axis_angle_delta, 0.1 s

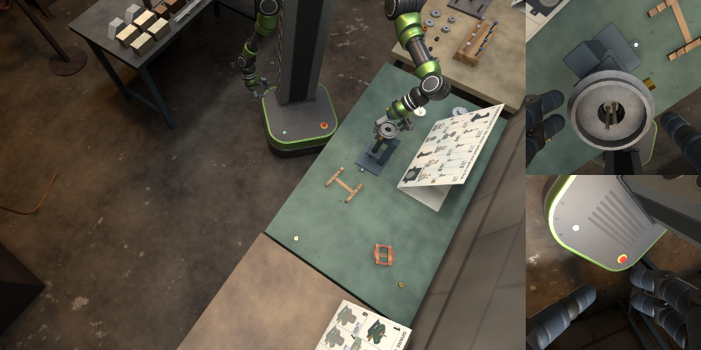R 100 -253 645, -4 54 -84, -72 57 40, 29, tips 0 -24 145, 12 23 147, -12 23 146. L 644 136 997, -1 -2 -100, -1 -100 2, 83, tips 0 50 145, 12 -50 146, -12 -50 147. Base. Camera 1198 -442 2042, -40 6 -92, 18 98 -2

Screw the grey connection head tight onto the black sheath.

right gripper: 2.9; index: 0.0 0.0 0.0; middle: 0.0 0.0 0.0
left position: 0.3 -0.2 0.1; rotation: -0.04 -0.01 1.00 36.8; gripper: 8.2; thumb: 0.0 -0.2 0.0; index: 0.0 0.2 0.0; middle: 0.0 0.2 0.0
base: 0.0 0.0 0.0
